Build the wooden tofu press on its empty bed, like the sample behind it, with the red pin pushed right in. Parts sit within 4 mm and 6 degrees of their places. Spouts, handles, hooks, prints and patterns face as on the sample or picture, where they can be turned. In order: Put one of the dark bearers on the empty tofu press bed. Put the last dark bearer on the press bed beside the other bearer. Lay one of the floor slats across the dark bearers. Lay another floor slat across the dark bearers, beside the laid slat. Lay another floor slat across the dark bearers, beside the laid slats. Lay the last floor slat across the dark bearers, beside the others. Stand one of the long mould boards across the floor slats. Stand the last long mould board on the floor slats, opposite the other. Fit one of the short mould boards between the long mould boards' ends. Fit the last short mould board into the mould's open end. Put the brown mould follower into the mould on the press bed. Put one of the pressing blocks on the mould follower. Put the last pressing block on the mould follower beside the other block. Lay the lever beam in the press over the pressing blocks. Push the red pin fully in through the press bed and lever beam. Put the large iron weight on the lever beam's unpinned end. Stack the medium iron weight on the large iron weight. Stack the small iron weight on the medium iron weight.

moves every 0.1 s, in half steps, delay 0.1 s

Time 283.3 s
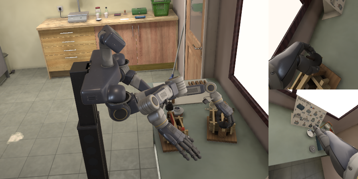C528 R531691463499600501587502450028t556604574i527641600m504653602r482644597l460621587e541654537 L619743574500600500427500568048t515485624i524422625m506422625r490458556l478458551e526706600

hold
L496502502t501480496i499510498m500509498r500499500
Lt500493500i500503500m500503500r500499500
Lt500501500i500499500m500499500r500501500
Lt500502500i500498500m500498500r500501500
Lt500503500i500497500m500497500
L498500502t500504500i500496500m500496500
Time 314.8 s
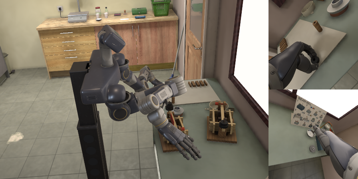C528 R531691464499600501587502450028t556604574i527641600m504653602r482644597l460621587e541655538 L535776730500600500404500528026t515474624i524433626m506433625r490460564l479461558e498722667

L500488498t501488497i499508498r500500497l501500497
L500476500
L498460500t501487497r500500497
L498452498m500505498r500500497l500500498
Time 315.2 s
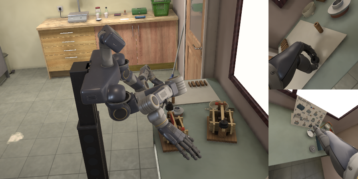C528 R531691464499600501587502450028t556604574i527641600m504653602r482644597l460621587e541655538 L535773730500600500404500528025t515474624i524433626m506433625r490460561l480461555e498722667

L498466498t502485496i499509497m500506498
L498486498t502484496i498510497m499507498r500499497l500499498
Lt502483496
Ll500499499
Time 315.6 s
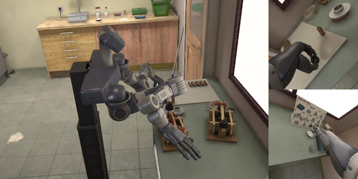C528 R531691464499600501587502450028t556604574i527641600m504653602r482644597l460621587e541655538 L535767730500600501404500528025t515474624i524434625m506434625r490460558l479461552e499721667

L500494496m500506498r499499499l500499499
L514478477
L530464455e527512464
L544460434r500498499l500499500
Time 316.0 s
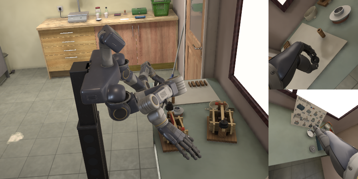C528 R531691464499600501587502450028t556604574i527641600m504653602r482644597l460621587e541655538 L537764727500600501404500528025t515473624i524434625m506434625r490459557l479459551e500722665

L551462422500502502500
L555466419
L555468419
L554472416
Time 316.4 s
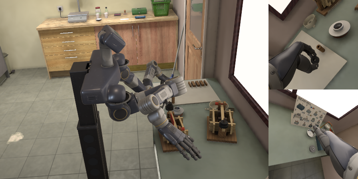C528 R531691464499600501587502450028t556604574i527641600m504653602r482644597l460621587e541655538 L549756710499600501404499528025t515473624i524434625m506434625r490457556l478459551e505726653

L554472414
L552474414
L550474412
L550476412e508506451
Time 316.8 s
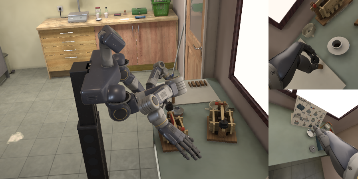C528 R531691464499600501587502450028t556604574i527641600m504653602r482644597l460621587e540655538 L561751691499600501404499528025t515473624i524434625m506434625r490457556l478459551e507730641

L548476412e508504451
L546478412
L546478410
L544480410
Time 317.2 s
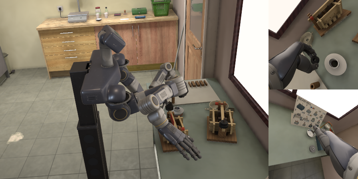C528 R531691464499600501587502450028t556604574i527641600m504653602r482644597l460621587e540655538 L572746671499600501404499528025t515473624i524434625m506434625r490457556l478459551e508731630

L544480410
L544478410
L544478410
L544480410
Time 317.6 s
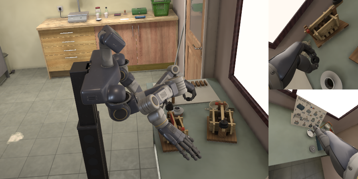C528 R531691464499600501587502450028t556604574i527641600m504653602r482644597l460621587e540655538 L582742651499600501404499528025t515473624i524434625m506434625r490457556l478459551e508731622

L542480409500498500500e513488463
L542478409e516484461
L542478407
L542478409t501483495
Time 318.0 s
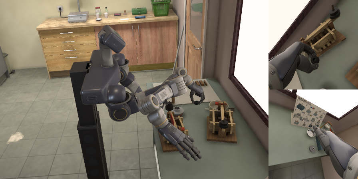C528 R531691463499600501587502450028t556604574i527641600m504653602r482644597l460621587e540655538 L592737630499600501404499527025t515473624i524434625m506434625r490457556l478459551e510729614

L542478409500498498500
L544476410
L544474412
L542474411500498498500
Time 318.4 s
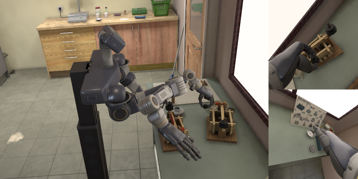C528 R531691463499600501587502450028t556604574i527641600m504653602r482644597l460621587e541655538 L601733610499600501404499527025t515473624i524434625m506434625r490457556l478459551e514724607

L542472411
L542472411500498498500
L542472413
L540474415500498498500
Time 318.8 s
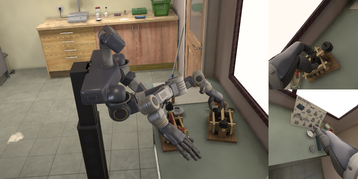C528 R531691463499600501587502450028t556604574i527641600m504653602r482644597l460621587e541655538 L611727589500600501403499525025t515473624i524434625m506434625r490457556l478459551e520716600

L537476421
L527494442
L515510467498498500500
L505512488
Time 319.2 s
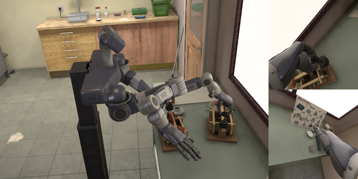C528 R531691463499600501587502450028t556604574i527641600m504653602r482644597l460621587e541655537 L619725574500600502403500524025t515473624i524434625m506434625r490457556l478459551e525706595

hold
hold
hold
L496498502
hold
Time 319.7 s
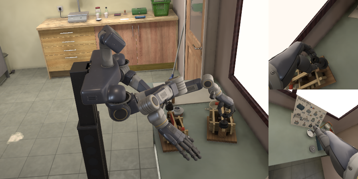C528 R531691463499600501587502450028t556604574i527641600m504653602r482644597l460621587e541655537 L619726573500600501403500523025t515473624i524434625m506434625r490457556l478459551e525706595

L496502502500500498500
L496508504502502498500
L496510504
L496510504e496502496
